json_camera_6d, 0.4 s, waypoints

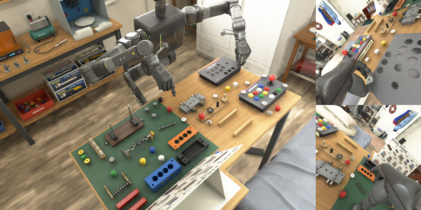R 41 -79 1128, 11 71 70, 63 50 -60, 72, tips 15 -12 123, 15 105 124, 6 44 74, -10 40 66, -21 39 59. L 501 -264 1427, 9 71 70, -17 -68 71, 17, tips 15 -31 124, 24 -63 125, 5 -63 125, -10 -43 56, -22 -42 51. Base. Camera 1735, -10 -70 -70
{"right": {"position": [0.041, -0.079, 1.128], "rotation": [0.768, -0.505, 0.393, 0.631, 0.497, -0.595], "gripper": 0.072, "thumb": [0.015, -0.012, 0.123], "index": [0.015, 0.105, 0.124], "middle": [0.006, 0.044, 0.074], "ring": [-0.010, 0.040, 0.066], "little": [-0.021, 0.039, 0.059]}, "left": {"position": [0.501, -0.264, 1.427], "rotation": [-0.981, 0.187, -0.056, -0.171, -0.681, 0.712], "gripper": 0.017, "thumb": [0.015, -0.031, 0.124], "index": [0.024, -0.063, 0.125], "middle": [0.005, -0.063, 0.125], "ring": [-0.010, -0.043, 0.056], "little": [-0.022, -0.042, 0.051]}, "base": [0.000, 0.000, 0.000]}

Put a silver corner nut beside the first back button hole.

{"right": {"position": [0.041, -0.078, 1.128], "rotation": [0.768, -0.505, 0.393, 0.631, 0.497, -0.595], "gripper": 0.072, "thumb": [0.015, -0.013, 0.123], "index": [0.015, 0.105, 0.124], "middle": [0.006, 0.043, 0.074], "ring": [-0.010, 0.040, 0.066], "little": [-0.021, 0.039, 0.059]}, "left": {"position": [0.501, -0.261, 1.429], "rotation": [-0.994, 0.037, 0.104, 0.047, -0.709, 0.703], "gripper": 0.002, "thumb": [0.016, -0.046, 0.119], "index": [0.023, -0.055, 0.123], "middle": [0.005, -0.054, 0.122], "ring": [-0.011, -0.042, 0.057], "little": [-0.021, -0.041, 0.052]}, "base": [0.000, 0.000, 0.000]}
